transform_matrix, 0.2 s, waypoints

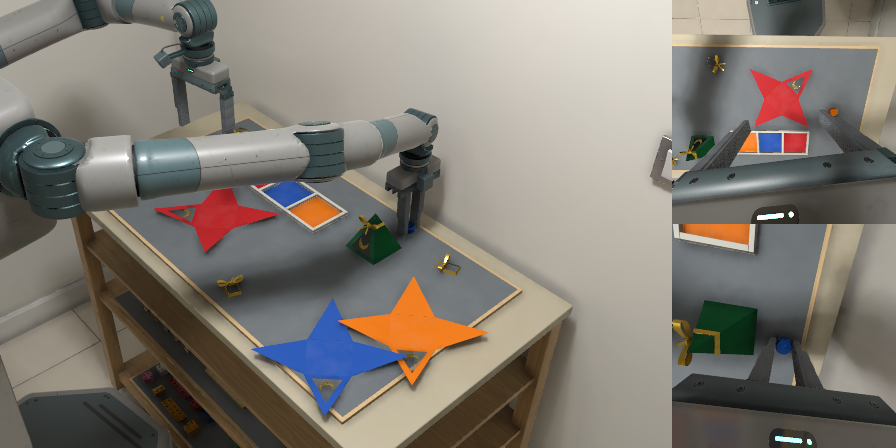R 756 -488 27, 0 0 -100, 99 -15 0, 30. L 513 -99 240, 0 0 -100, 0 100 0, 128. Base. Camera -450 -1219 1115, 62 49 -61, 63 -78 2
right matrix: 0.146 0.989 -0.002 0.756 0.989 -0.146 -0.003 -0.488 -0.003 -0.001 -1.000 0.027; gripper: 0.030
left matrix: -1.000 0.000 -0.002 0.513 0.000 1.000 0.002 -0.099 0.002 0.002 -1.000 0.240; gripper: 0.128
base: 0.000 0.000 0.000

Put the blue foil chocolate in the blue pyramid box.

right matrix: 0.146 0.989 -0.002 0.756 0.989 -0.146 -0.003 -0.489 -0.003 -0.002 -1.000 0.049; gripper: 0.027
left matrix: -1.000 0.000 0.000 0.513 0.000 1.000 0.001 -0.099 0.000 0.001 -1.000 0.240
